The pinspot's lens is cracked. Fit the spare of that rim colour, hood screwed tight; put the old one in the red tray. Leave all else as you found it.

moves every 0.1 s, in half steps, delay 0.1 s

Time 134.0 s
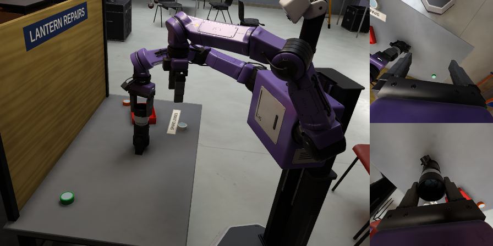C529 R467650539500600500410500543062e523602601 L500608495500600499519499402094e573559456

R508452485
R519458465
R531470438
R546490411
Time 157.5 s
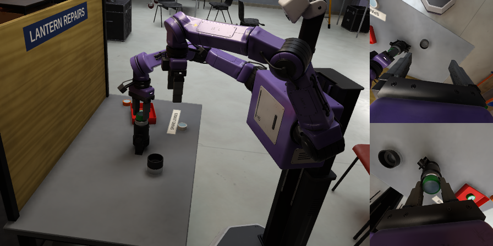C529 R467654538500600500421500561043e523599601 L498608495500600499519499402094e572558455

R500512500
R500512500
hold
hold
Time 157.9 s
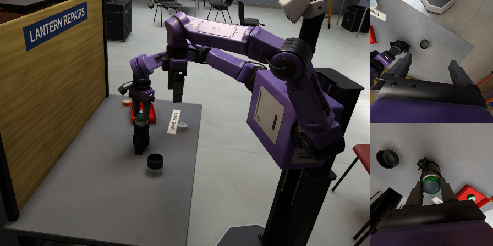C529 R467656538500600500421500561043e523600601 L499608495500600499519499402094e572558455

hold
R500500500
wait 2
R500500500500500500512
hold
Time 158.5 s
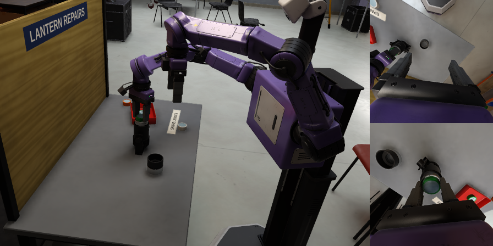C529 R467656538500600500421500561043e523600601 L498608495500600499519499402094e572558455

hold
hold
R502494499 L502500493
R502482499 L505500482
R503470495 L512500459
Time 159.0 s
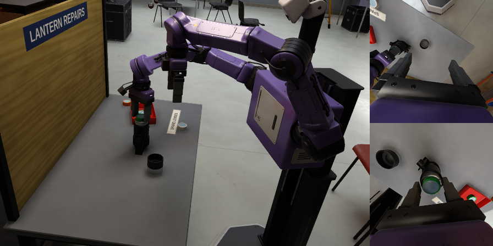C529 R467656539500600500421500561055e523600601 L499608495500600499519499402094e572558455

R508462485 L523500430
R518464463500500500532 L532498407
R533472436 L536500393502500499500
R546488411e490486455 L534500400
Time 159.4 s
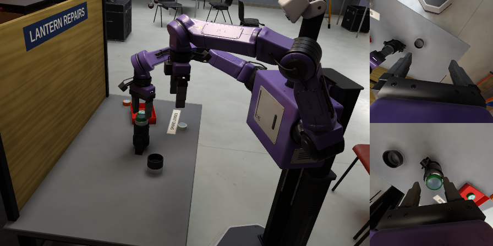C529 R468651536500600500421500561073e523597600 L502608484499600499519499402094e576556449

R555506393e488492445 L526500421
R559530390e484502440 L516500449
R556554395e483512438
R551576405e483524443 L503500491
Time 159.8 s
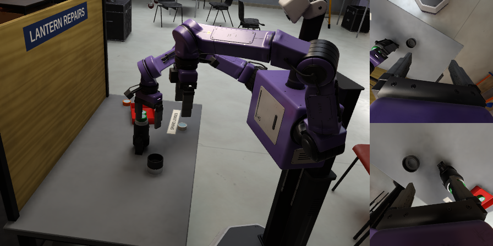C529 R477652519500600500421500561087e522596592 L506608472500600500519500402094e583554439

R544590418e481534445
R536590433
R527580450
R519562467 L500500500
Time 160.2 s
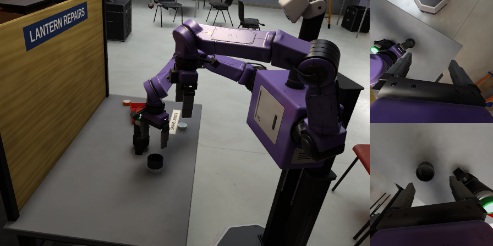C529 R483666506500600500421500561087e519600582 L506608471500600500519500402094e583554438

R511544482
R506528492
R501518498
hold
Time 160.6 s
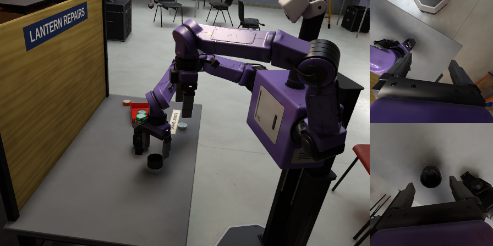C529 R485673503500600500421500561087e517603579 L506608471500600500519500402094e583554438

hold
R500502500
hold
hold
R499512498
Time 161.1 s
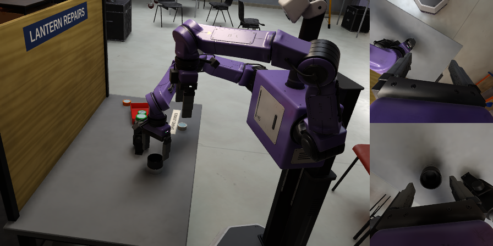C529 R485674503500600500421500561087e517604579 L506608471500600500519500402094e583554438

R498526499
R498548499
R498560499
R499558498e494534495
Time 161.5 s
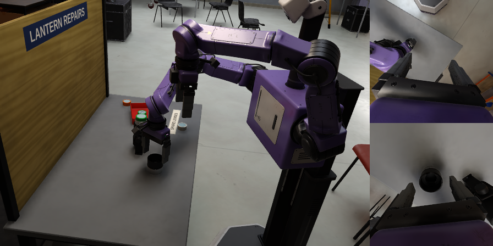C529 R485678503500600500421500561087e517605578 L506608471500600500519500402094e583554438

R500548500
R502528499
R500514500
hold
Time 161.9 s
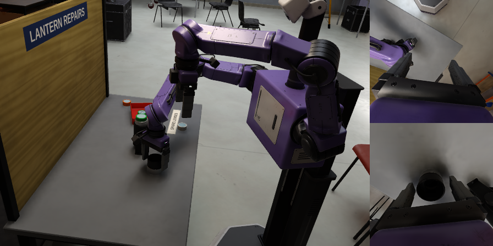C529 R485685503500600500421500561087e516610578 L506608471500600500519500402094e583554438

R500502500500500500468
hold
hold
hold
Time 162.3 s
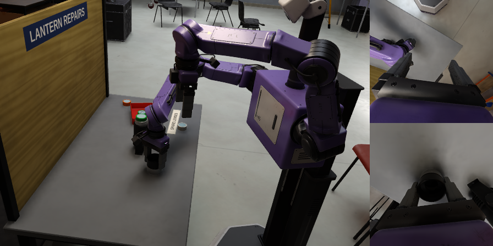C529 R485686503500600500421500561062e516610578 L506608471500600500519500402094e583554438

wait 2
R501486502500500500490
R499468504
R493436512
R489406524
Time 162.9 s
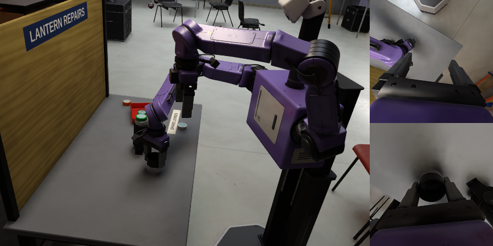C529 R484684503500600500421500561062e516609578 L506608471500600500519500402094e583554438

R481380535e514444533
R478366544e518442538
R475360549e520444538
R473362554e521446535
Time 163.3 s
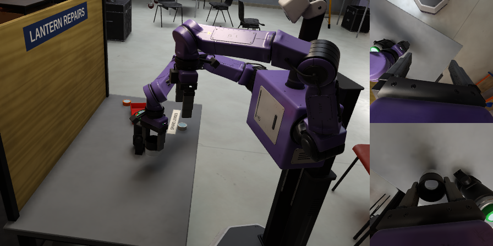C529 R482665508500600500421500561061e518602583 L506608471500600500519500402094e583554438

R467374564
R461392579
R453420598
R446448611
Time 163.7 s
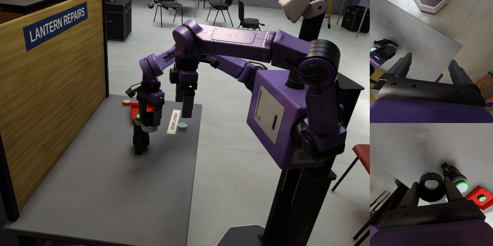C529 R477646519500600500421500561061e522594589 L506608471500600500519500402094e583554438

R448480610
R454504596e509520550
R469522564
R481534535
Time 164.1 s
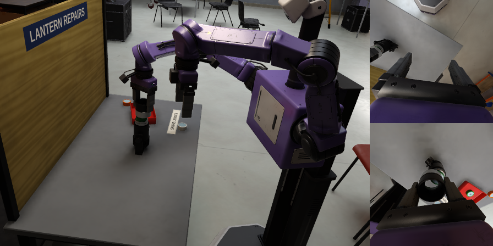C529 R469643535500600499421501561061e524593597 L506608471500600500519500402094e583554438

R494534514
R497528505
R500520500
R500512500
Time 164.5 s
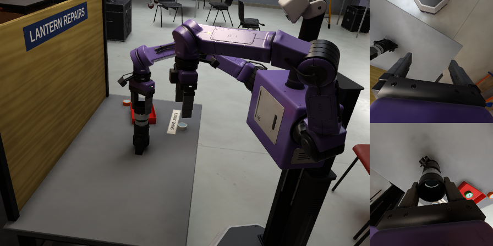C529 R467648538500600500421500561061e524597600 L506608471500600500519500402094e583554438

hold
hold
R502500499
hold
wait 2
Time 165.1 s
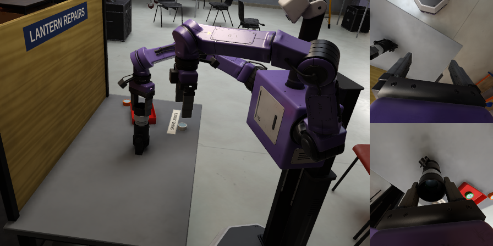C529 R467649538500600500421500561061e524597600 L506608471500600500519500402094e583554438

R500500500
R500504500
R500508500
R500510500
R500512500
R501512502
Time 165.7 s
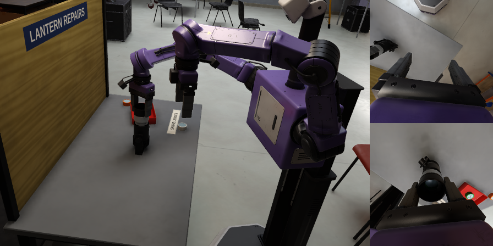C529 R467650538500600500421500561061e524598600 L506608471500600500519500402094e583554438

hold
R501506502
hold
hold
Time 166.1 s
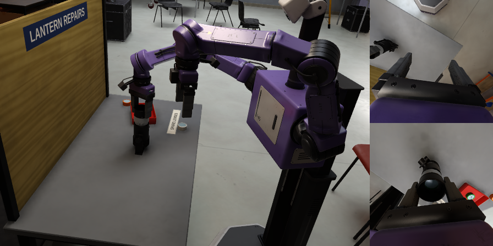C529 R467652539500600500421500561061e524598601 L506608471500600500519500402094e583554438

R500502500501546502500
R500502500501592502500e505480496
R500502500502630501500
R500502500502644499500
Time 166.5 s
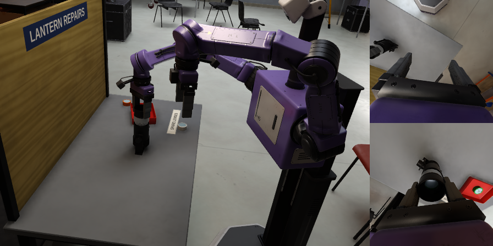C529 R467652539500600500440500580061e524597601 L506608471500600500519500402094e583554438

R500502500502648499500
R500502500502650499500e510462484
R500502500502650499500
R500502500502650499500
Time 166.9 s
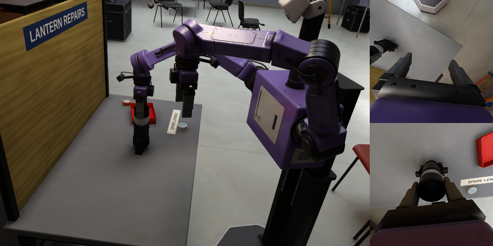C529 R467652539500600500517500599061e526591599 L506608471500600500519500402094e583554438

R498502501502650499500
R498502501502650499500e513462473
R498502501501652498500
R498502501501652498500
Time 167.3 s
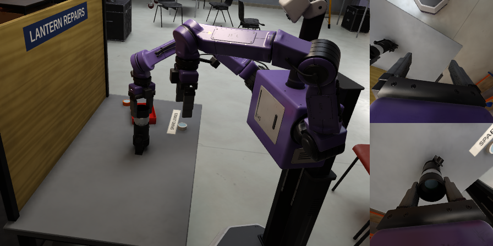C529 R467652539499600500584500555061e528584596 L506608471500600500519500402094e583554438

R498502501499652498500
R498502501499650498500e517462466
R500502500499650498500
R500502500499650498500
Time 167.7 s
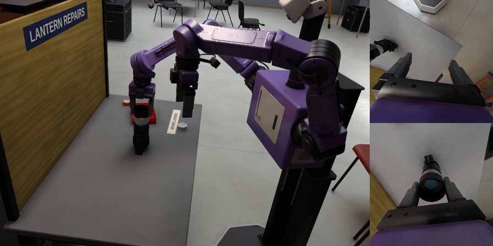C529 R467652539500600500597501476061e531578591 L506608471500600500519500402094e583554438

R500502500499650498500
R500502500499652498500e520470454
R500502500499652498500
R500502500499652498500
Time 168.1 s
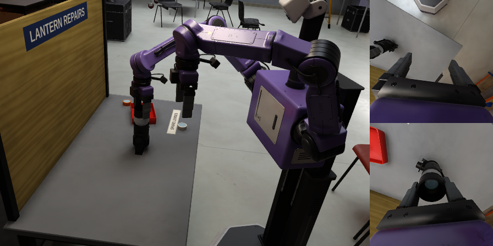C529 R468652539500600501548500412061e534572583 L506608471500600500519500402094e583554438

R500502500498650501500
R500502500498650501500e520478448
R500502500498650501500
R500502500500650500500
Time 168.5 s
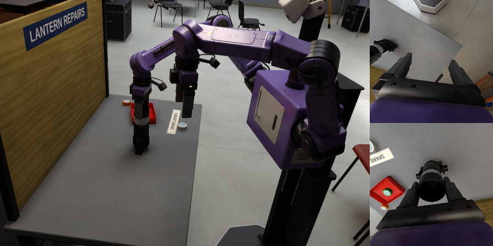C529 R468652539500600500468500405061e537568575 L506608471500600500519500402094e583554438

R500502500500650500500
R500502500501650502500
R500502500501650502500e519494444
R500502500501642502500
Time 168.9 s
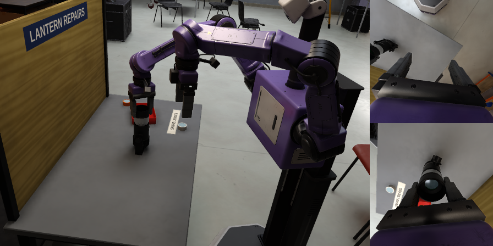C529 R468652539501600499409500460061e540565566 L506608471500600500519500402094e583554438

R500502500501604502500
R500502500501560502500
hold
hold
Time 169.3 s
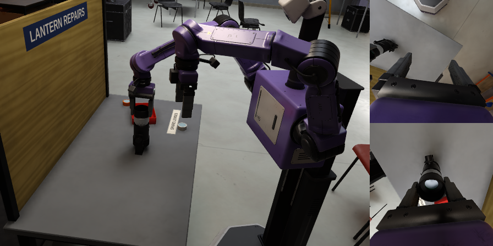C529 R467652539500600499401500513061e542565559 L506608471500600500519500402094e583554438

hold
hold
R501502502502494501513
R499502502501480502500
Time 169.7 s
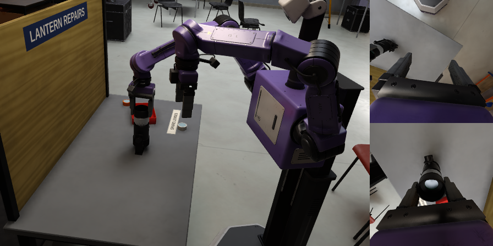C529 R467652539500600499401500515061e542565559 L506608471500600500519500402094e583554438

R498502501501442502500
R500500500500402500500
R500500500500370500500
R500498500500356500500
